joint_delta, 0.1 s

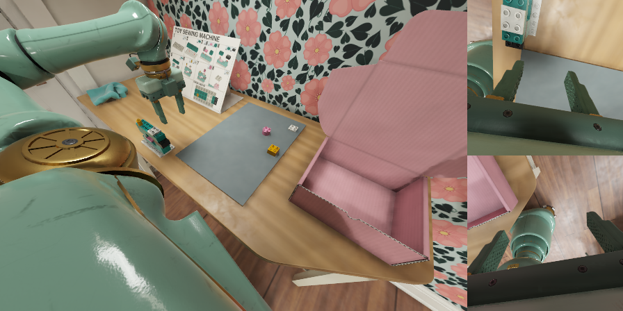R joints 133 49 -98 109 -108 122 -162, 457 -227 229, 0 0 -100, 0 -100 0, 110. L joints 83 113 -61 124 143 -118 -27, 292 499 142, 0 0 -100, 98 18 -1, 58. Torso joints 243. Base. Head 49 49. Camera 159 59 424, 43 50 -75, 75 -66 0

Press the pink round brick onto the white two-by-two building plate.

R500500500499500500499500 L454391552479487477592500 B500500500
